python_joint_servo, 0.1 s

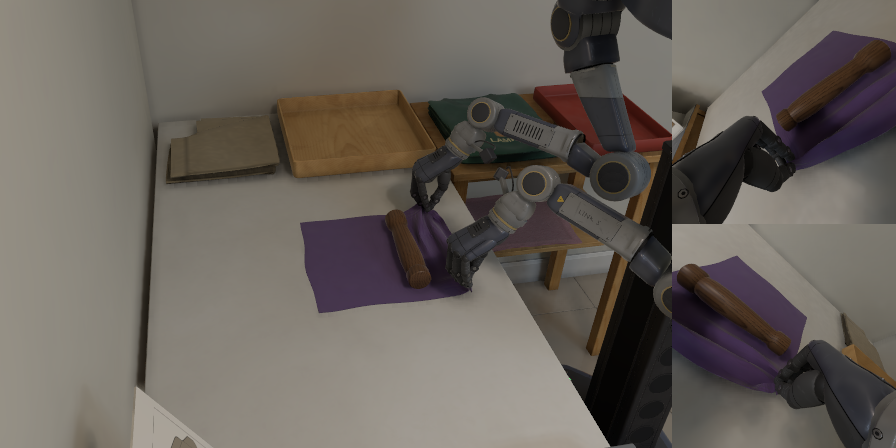R joints 83 -35 -36 120 11 -68 -57, 340 -257 40, 0 -1 -100, 100 -1 0, 0, tips 15 44 123, 21 51 126, 4 50 125, -12 47 122, -27 49 109. L joints -7 -4 -44 105 -31 -78 50, 342 -12 39, 0 0 -100, -100 1 0, 0, tips 16 -34 124, 22 -48 125, 4 -48 125, -12 -47 122, -28 -48 109. Torso joints 621. Base. Camera 778 988 912, -15 -80 -58, -98 18 0
right.servo_j([1.441, -0.604, -0.632, 2.097, 0.185, -1.193, -0.995])
right.gripper.move(0.000)
right.move_thumb(0.015, 0.044, 0.123)
right.move_index(0.021, 0.051, 0.126)
right.move_middle(0.004, 0.050, 0.125)
right.move_ring(-0.012, 0.047, 0.122)
right.move_little(-0.027, 0.049, 0.109)
left.servo_j([-0.130, -0.075, -0.774, 1.839, -0.548, -1.363, 0.876])
left.gripper.move(0.000)
left.move_thumb(0.016, -0.034, 0.124)
left.move_index(0.022, -0.048, 0.125)
left.move_middle(0.004, -0.048, 0.125)
left.move_ring(-0.012, -0.047, 0.122)
left.move_little(-0.028, -0.048, 0.109)
torso.move(0.621)
base.move(0.000, 0.000, 0.000)

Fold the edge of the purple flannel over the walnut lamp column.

right.servo_j([1.442, -0.601, -0.638, 2.099, 0.183, -1.197, -0.989])
right.move_thumb(0.019, 0.069, 0.110)
right.move_index(0.019, 0.032, 0.117)
right.move_middle(0.005, 0.041, 0.121)
right.move_little(-0.028, 0.049, 0.109)
left.servo_j([-0.129, -0.072, -0.772, 1.844, -0.544, -1.369, 0.871])
left.move_thumb(0.018, -0.064, 0.111)
left.move_index(0.018, -0.031, 0.117)
left.move_middle(0.005, -0.038, 0.120)
